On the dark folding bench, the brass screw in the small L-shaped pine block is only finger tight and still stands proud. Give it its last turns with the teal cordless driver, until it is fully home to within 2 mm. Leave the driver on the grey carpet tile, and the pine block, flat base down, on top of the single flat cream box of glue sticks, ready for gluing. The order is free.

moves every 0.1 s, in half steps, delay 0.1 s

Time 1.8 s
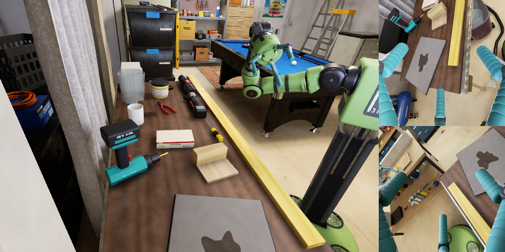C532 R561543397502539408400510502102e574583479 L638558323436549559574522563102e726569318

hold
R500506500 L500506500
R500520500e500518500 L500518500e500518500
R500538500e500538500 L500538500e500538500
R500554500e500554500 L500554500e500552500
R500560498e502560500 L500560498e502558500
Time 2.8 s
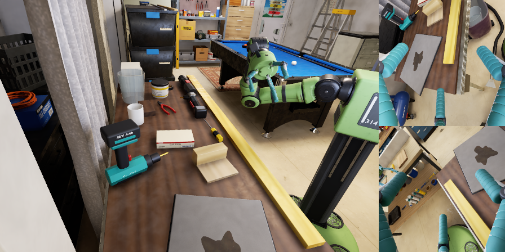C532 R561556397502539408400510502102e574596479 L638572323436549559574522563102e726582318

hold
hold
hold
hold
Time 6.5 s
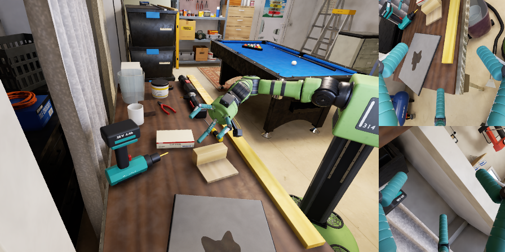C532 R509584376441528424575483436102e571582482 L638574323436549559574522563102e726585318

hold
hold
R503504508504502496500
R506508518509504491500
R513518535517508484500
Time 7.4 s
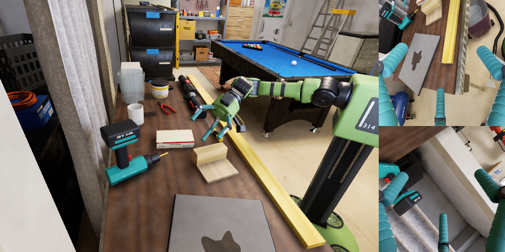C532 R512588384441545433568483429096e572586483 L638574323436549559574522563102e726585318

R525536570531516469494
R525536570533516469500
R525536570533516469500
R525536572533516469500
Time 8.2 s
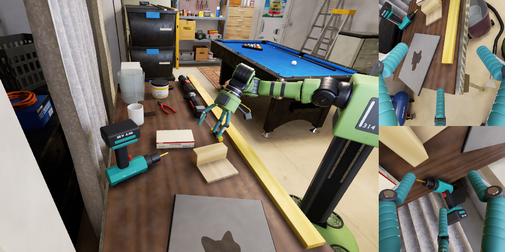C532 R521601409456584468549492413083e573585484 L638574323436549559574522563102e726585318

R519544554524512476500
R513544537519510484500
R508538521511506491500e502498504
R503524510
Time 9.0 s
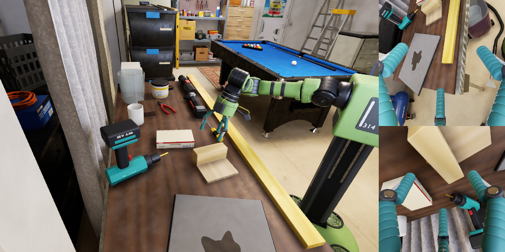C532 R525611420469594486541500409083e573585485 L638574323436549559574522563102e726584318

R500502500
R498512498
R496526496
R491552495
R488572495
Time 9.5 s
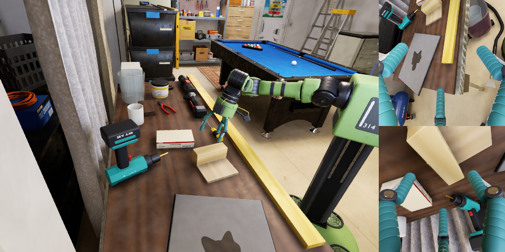C532 R524613420469594486541500409083e573585485 L638574323436549559574522563102e726584318

R486584495
R488582495
R491570495
R494554497
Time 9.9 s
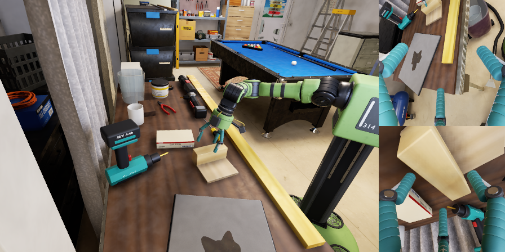C532 R522626419469594486541500409083e574588486 L638574323436549559574522563102e726584318

R496536496
R498524498
hold
hold
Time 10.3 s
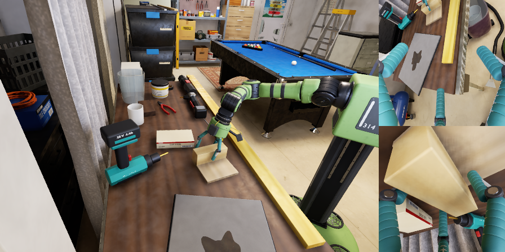C532 R521634418469594486541500409083e575589486 L638574323436549559574522563102e726584318

hold
R500500500500500500460
R500500500500500500460
R500500500500500500460
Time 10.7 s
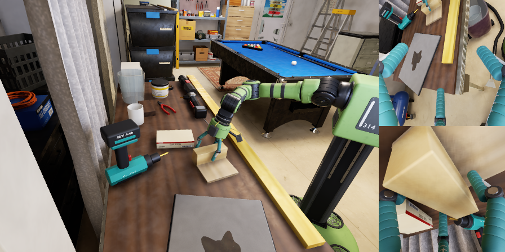C532 R521635418469594486541500409082e575589486 L638574323436549559574522563102e726584318

R500500500500500500465
hold
R498496500
R498490500
R498480500
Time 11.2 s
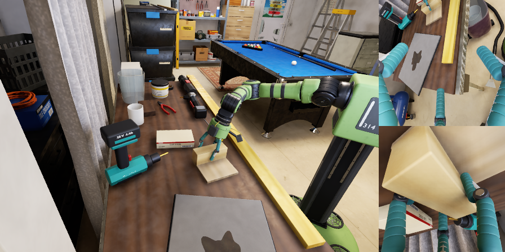C532 R521635418469594486541500409063e575589486 L638574323436549559574522563102e726584318

R500470500
R502466498
R504468500
Re498490500
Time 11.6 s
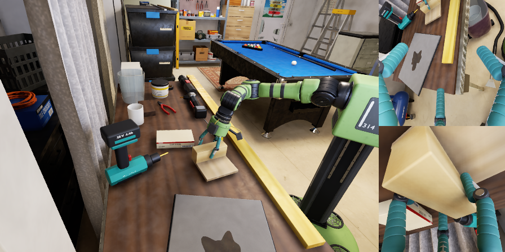C532 R521632418469594487541500409063e574589485 L638574323436549559575522563102e726584318

hold
hold
hold
hold
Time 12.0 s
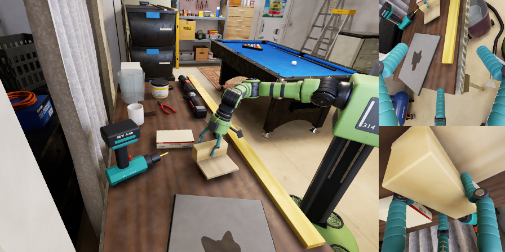C532 R521630419469594487541500409063e574587486 L638574323436549559575522563102e726584318

hold
hold
R502494500
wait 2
R510496497498502500500
R520496494498504498500
R537500489496508498500
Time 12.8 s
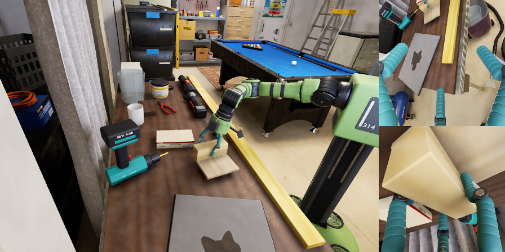C532 R522630418469594486540500408063e574587486 L638574323436549559574522563102e726584318

R551502483496510498500
R556508481496510498500
R553512483498510498500
R539518488
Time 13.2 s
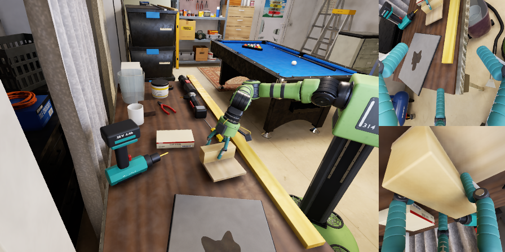C532 R530631415468594487535498406063e575589486 L638574323436549559574522563102e726584318

R526520494498504498500
R512516497
R506510499
hold
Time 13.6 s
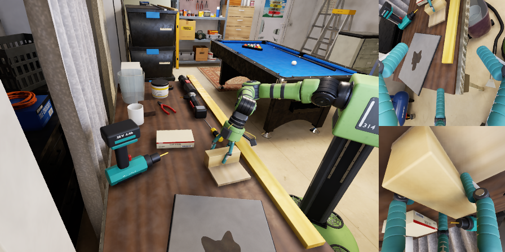C532 R534635414468594487532498405063e576590487 L638574323436549559574522563102e726584318

R502500500
hold
hold
R500504500500500500521
hold
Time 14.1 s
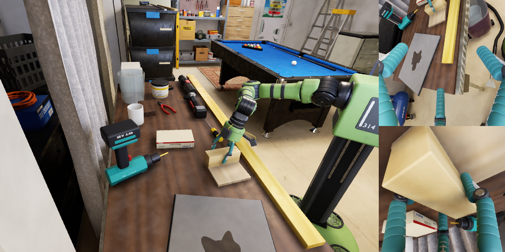C532 R534635414468594487533498405064e576590487 L638574323436549559574522563102e726584318

hold
hold
R502496500
R502486500
R504464502
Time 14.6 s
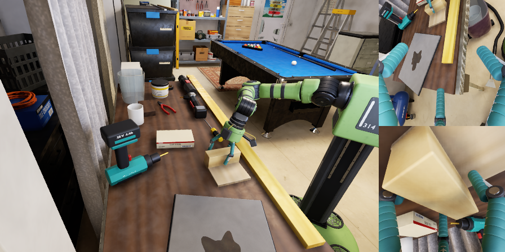C532 R534635414468594487532498405085e576590487 L638574323436549559574522563102e726584318

R506438501
R504416502498502500500
R498404502496504500500
R486414501490510501500
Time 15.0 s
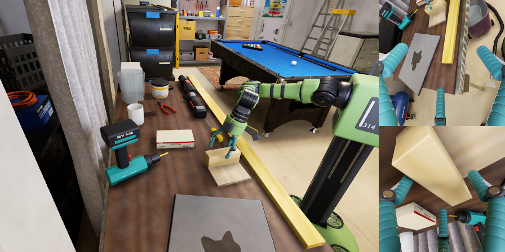C532 R535626414468594487532497405085e575589486 L638574323436549559574522563102e726584318

R468440501484516499500
R452468498476522500500e500500500
R438488498470528501500e507512507
R433498496466530503500
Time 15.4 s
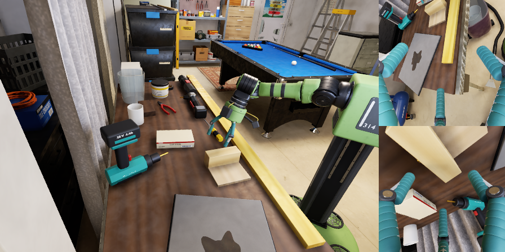C532 R530614414467592481524489404085e574588485 L638574323436549559574522563102e726585318

R431500496464532503500
R431500496464532505500
R429502496464532503500
R429502496464530503500
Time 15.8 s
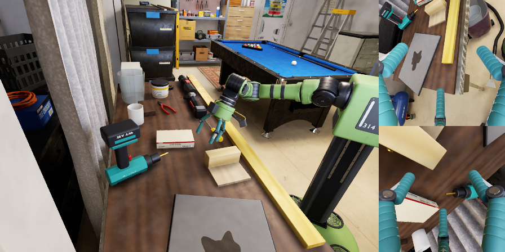C532 R518613414461587469506469405085e575591486 L638574323436549559574522563102e726585318

R429502496464530503500
R432502498464532503500
R432502498466532503500
R432500498464532505500
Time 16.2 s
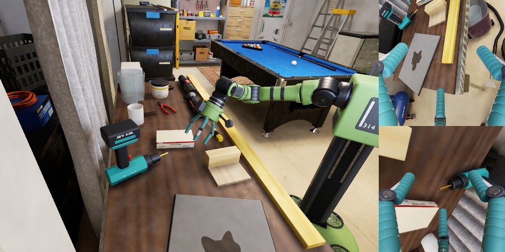C532 R506614413453578459489449415085e576595485 L638574323436549559574522563102e726585318

R430500498464530505500e499510492
R432500498464530503500
R432500498464532503500
R432502498466532503500
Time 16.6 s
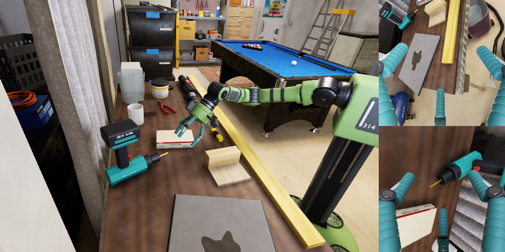C532 R493614413443568453475432431085e576597483 L638574323436549559574522563102e726584318

R431504496466530503500
R433512494470526505500
R441528489476522504500
R453538488484514503497
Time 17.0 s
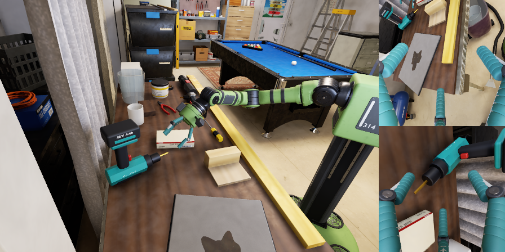C532 R481615412433557452466419452085e574598480 L638574323436549559574522563102e726584318

R467538487490508501500
R481528490
R493516493
hold
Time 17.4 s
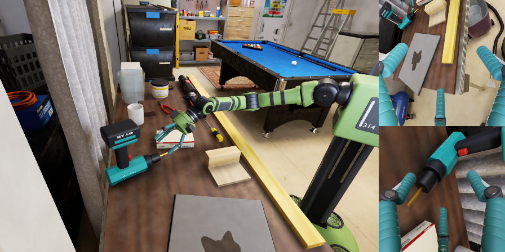C532 R474621410430553452463416461082e573601475 L638574323436549559574522563102e726584318

R500502500
hold
hold
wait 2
R494506497
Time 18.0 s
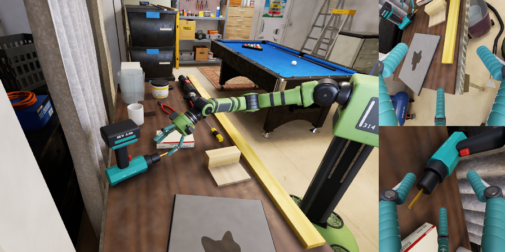C532 R474622410430553452463416461082e573601474 L638574323436549559574522563102e726584318

R485512489
R470524481
R459530474
R455534470
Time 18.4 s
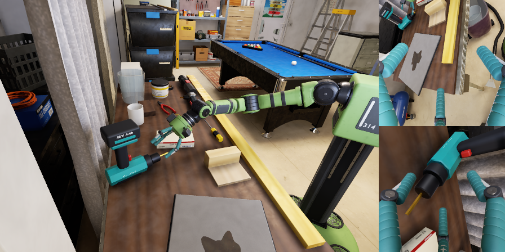C532 R471624408430553452463416461082e572601471 L638574323436549559574522563102e726584318

R457534470
R463528473
R470524479
R478516484
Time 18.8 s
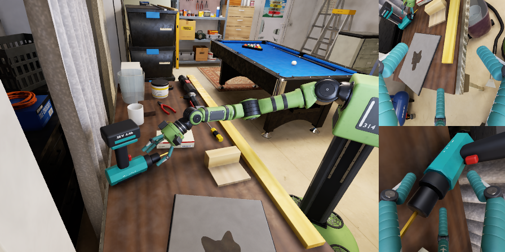C532 R463630403430553452463416461082e568602458 L638574323436549559574522563102e726584318

R487510489
R493504495
hold
hold
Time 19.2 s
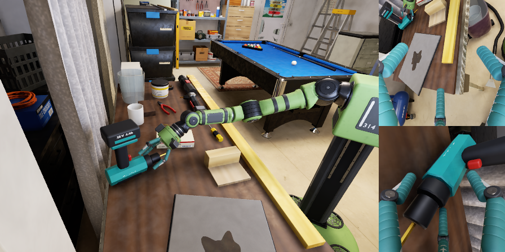C532 R461632401430553452463416461082e567601451 L638574323436549559574522563102e726584318

R500502500500500500476
hold
hold
hold
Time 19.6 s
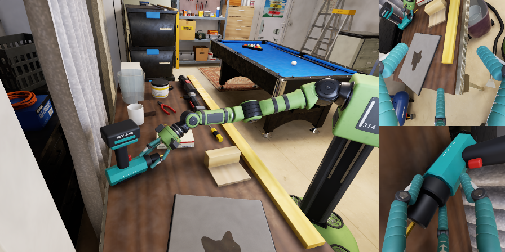C532 R461632401430553452464416461061e567601451 L638574323436549559574522563102e726584318

hold
R502498502
R504498504500500500506
R509500509
R515500513
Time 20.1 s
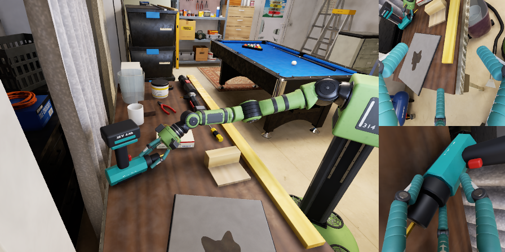C532 R461632401430553452464416461061e567601452 L638574323436549559575522563102e726584318

R520500518
R520498516
R515498513
R511498509
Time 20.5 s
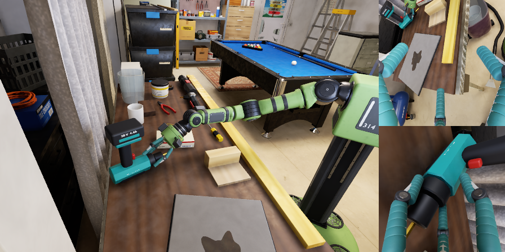C532 R464632404430552452464415461061e569603457 L638574323436549559575522563102e726584318

hold
hold
hold
hold
R507498505500500500490
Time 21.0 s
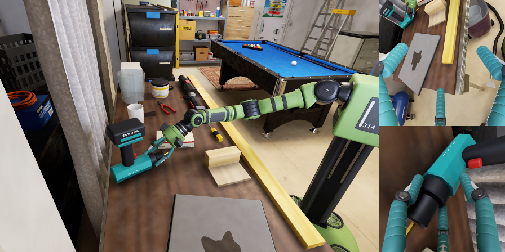C532 R465632404430552452464415461061e569603459 L638574323436549559575522563102e726584318

R511498507e502496522
R517500510502504500500
R523500510502508498500
R526500504502514498500
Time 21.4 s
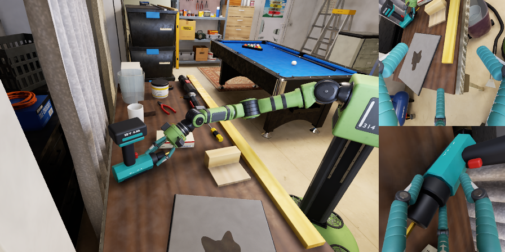C532 R466632405429552453463415461061e570603462 L638574323436549559574522563102e726585318

R526500496502518500500
R523500490500522500504
R523500488500524500500
R521500488500526500490
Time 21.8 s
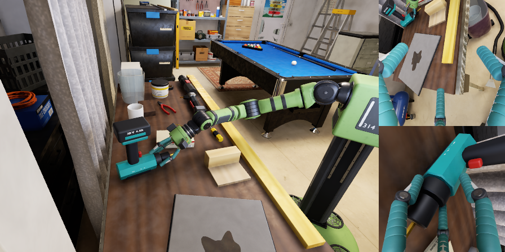C532 R471632405424553463458416466061e572606465 L638574323436549559575522563102e726584318

R521500488500526500500
R521500488500526500500
R523500488500524500500
R523500488500524500504
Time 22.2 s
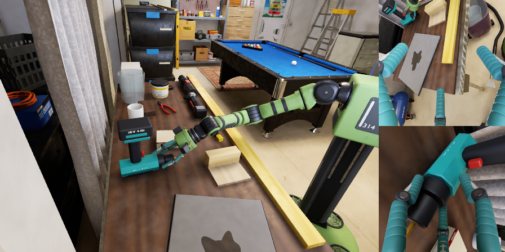C532 R474632403418553477453416474060e574611461 L638574323436549559575522563102e726584318

R523500488500524500500
R523500488500526500500
R523500490500526500490e503512468
R523500490500526500500
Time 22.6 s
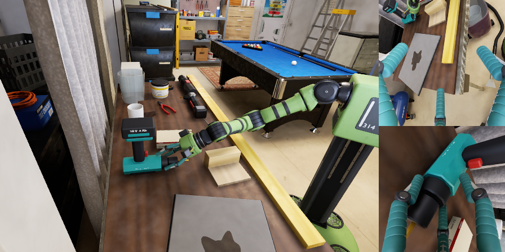C532 R478632401415552491450416482061e575615455 L638574323436549559574522563102e726584318

R523500492500526500500
R523498492500526500500
R523498492500526500504
R523498492500526498500
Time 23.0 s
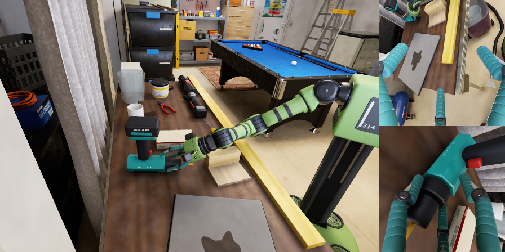C532 R482632399415552505448415491060e576617449 L638574323436549559574522563102e726585318

R521498492500526498490
R522498494500526500500
R522498494500526500500
R522498494500526500500
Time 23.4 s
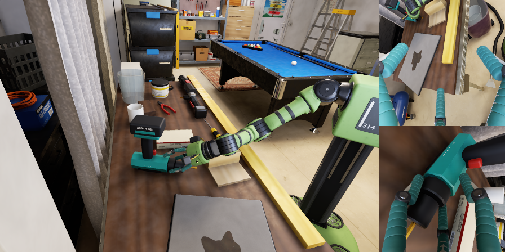C532 R485632398417552519446416499060e577618440 L638574323436549559574522563102e726585318

R522498494500528500504
R522498494500528500500
R522498496500528500490
R520498496500526500500
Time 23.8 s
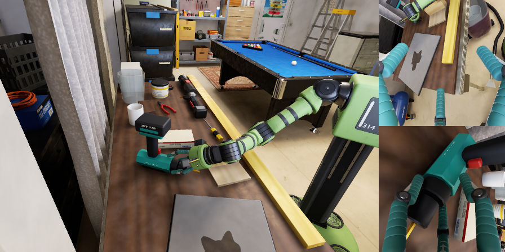C532 R489632397421552533447415508061e578617432 L638574323436549559574522563102e726585318

R520498498500526500500
R520498498498526500500
R518498498498526498504
R514498499498520498500
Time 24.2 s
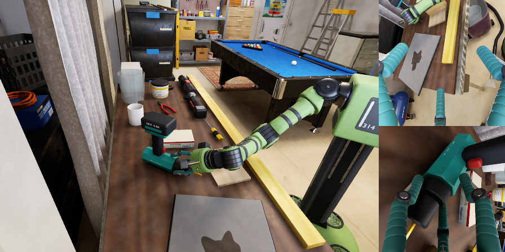C532 R492632397427552545449415517060e579615424 L638574323436549559574522563102e726585318

R510500499498516498500
R508498501500508500490
hold
R504498502
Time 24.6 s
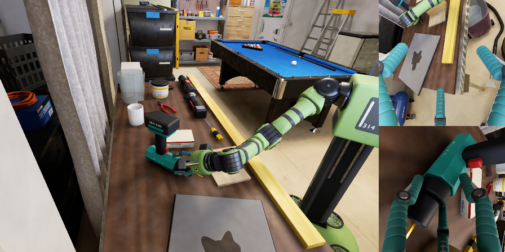C532 R493632396431553550450416521060e579612419 L638574323436549559574522563102e726585318

hold
R502498502498502500504
hold
hold
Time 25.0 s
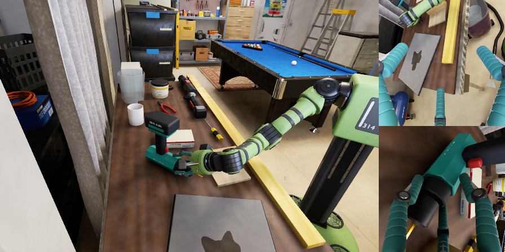C532 R493632396431552550451416521061e579613419 L638574323436549559574522563102e726585318

R502498502498502500490
hold
hold
hold
R502498502498502500504
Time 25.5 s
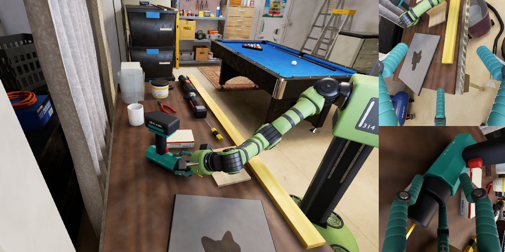C532 R493632396431552550451416521060e579613419 L638574323436549559574522563102e726585318

hold
hold
R502498502498502500490
hold
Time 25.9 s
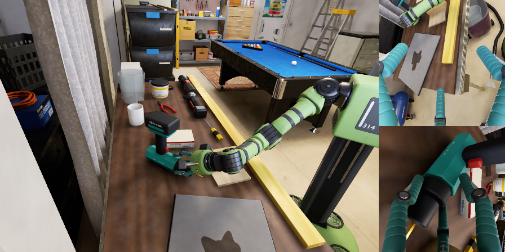C532 R493632396431552550451416521061e579613419 L638574323436549559574522563102e726585318

hold
hold
R502498502498502500504
hold
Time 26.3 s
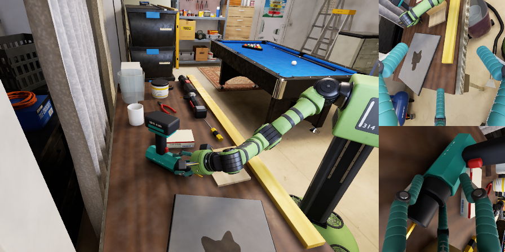C532 R493632396431552550451416521060e579613419 L638574323436549559574522563102e726585318

hold
R502498502498502500490
hold
hold
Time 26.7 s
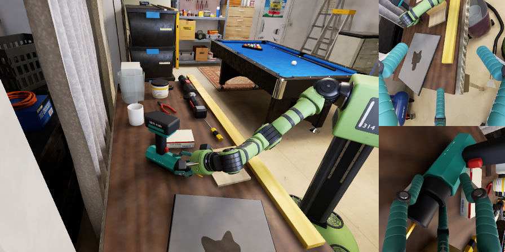C532 R493632396431552550451416521060e579613419 L638574323436549559574522563102e726585318

hold
R502498502500502500504
hold
hold
R502498502498502500490
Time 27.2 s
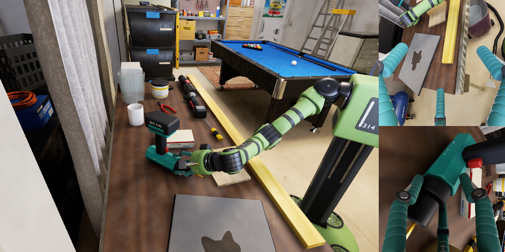C532 R493632396431552550451416521061e579613419 L638574323436549559574522563102e726585318

hold
hold
hold
R502498502498502500504
hold
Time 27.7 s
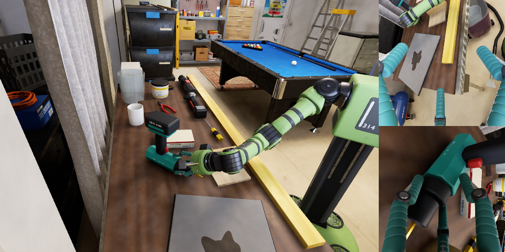C532 R493632396431552550451416521060e579613419 L638574323436549559574522563102e726585318

hold
R502498502498502500490
hold
hold
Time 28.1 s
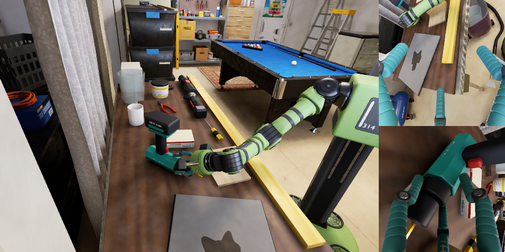C532 R493632396431552550451416521061e579613419 L638574323436549559574522563102e726585318

hold
R502498502500502500504
hold
hold
R502498502498502500490
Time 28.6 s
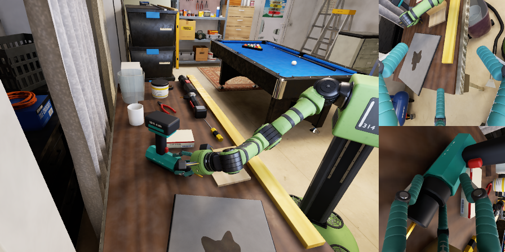C532 R493632396431552550451416521061e579613419 L638574323436549559574522563102e726585318

hold
hold
hold
R502498502498502500504
hold
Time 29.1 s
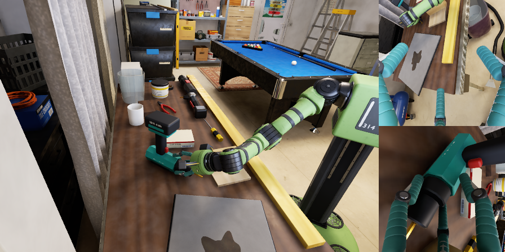C532 R493632396431552550451416521060e579613419 L638574323436549559574522563102e726585318

hold
R502498502498502500490
hold
hold
